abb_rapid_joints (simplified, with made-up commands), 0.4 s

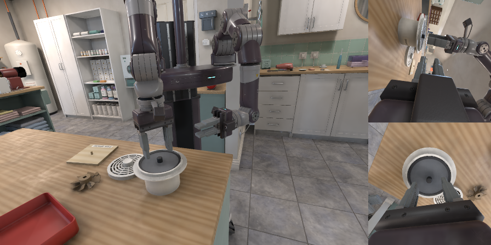R joints 11 34 33 82 1 31 157, 476 -269 118, 1 0 -100, 20 -98 0, 59. L joints -15 60 44 72 -66 -87 93, 423 -115 123, 17 -98 -3, 1 -3 100, 21. Torso joints 769. Base. Camera 940 -335 374, -89 29 -36, 33 94 -7
T_ROB_R: MoveAbsJ [11.0,34.0,32.7,81.6,0.5,31.2,156.7], v10, fine, tool0;
T_ROB_R: g_MoveTo 58.6;
T_ROB_L: MoveAbsJ [-14.5,60.0,44.4,72.2,-65.7,-87.1,93.4], v10, fine, tool0;
T_ROB_L: g_MoveTo 20.8;
Set_torso [769.0];
Set_base [0.0,0.0,0.0];

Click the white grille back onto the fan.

T_ROB_R: MoveAbsJ [17.8,24.9,36.1,91.1,0.7,27.5,149.8], v200, fine, tool0;
